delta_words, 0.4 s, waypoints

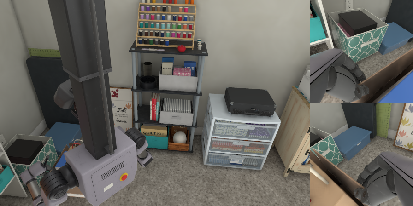R -455 1249 1252, -55 74 -38, -29 26 92, 2, tips 16 41 123, 21 58 125, 5 56 126, -11 50 121, -29 52 109. L -702 1260 1041, 45 78 43, 87 -28 -40, 0, tips 15 -40 124, 21 -55 125, 5 -52 125, -11 -48 121, -29 -50 110. Base. Camera 1679, 1 55 83, 100 -1 0

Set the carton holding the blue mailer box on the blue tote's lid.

R up 22 away 1 ccw 1 close 2t502522490i499484493m500488494r500497499l500501500 L left 2 up 22 tipaway 0t503473487i499514493m500508496r500503499l500500500 B500500500
